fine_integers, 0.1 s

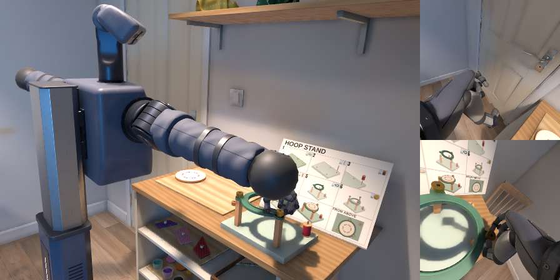R 402 -384 130, 1 0 -100, 68 -73 0, 10, tips 17 29 107, 18 64 108, 7 45 63, -10 43 56, -22 42 51. L 378 491 212, 68 -18 -71, -26 -97 0, 39, tips 15 -10 115, 15 -84 116, 6 -43 74, -10 -40 66, -21 -39 60. Base. Camera -347 -893 600, 64 72 -26, 76 -65 4
40178,-38362,12951,-29253,-11436,-114,1033,1651,2897,10675,1825,6360,10809,664,4499,6265,-991,4309,5568,-2175,4156,5080,37834,49081,21228,27913,-3629,11567,3890,1494,-972,11511,1452,-8412,11583,621,-4310,7417,-976,-4033,6596,-2111,-3885,5960,0,0,0

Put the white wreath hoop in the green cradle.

40233,-38362,12927,-29324,-11236,7,0,1825,3736,10308,1971,5370,10415,667,4501,6256,-1023,4250,5578,-2115,4107,5118,37840,49096,21221,27910,-3629,11567,3893,1487,-964,11510,1456,-8408,11588,622,-4311,7427,-984,-4084,6541,-2089,-3919,5963,3,-2,2
